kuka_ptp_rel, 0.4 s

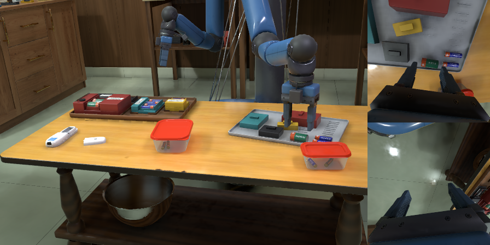R joints -24 -5 134 0 -113 31, 387 -79 102, 25 11 -96, 11 98 14, 94. L joints 83 35 70 0 -105 -42, 148 766 61, 0 0 -100, -66 75 0, 58. Torso joints 298. Base. Camera 712 1750 505, -20 -91 -36, -97 24 -6

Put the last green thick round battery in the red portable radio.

L: PTP_REL {A1 0.25, A2 -0.22, A3 -2.46, A4 0.00, A5 2.67, A6 -0.25}
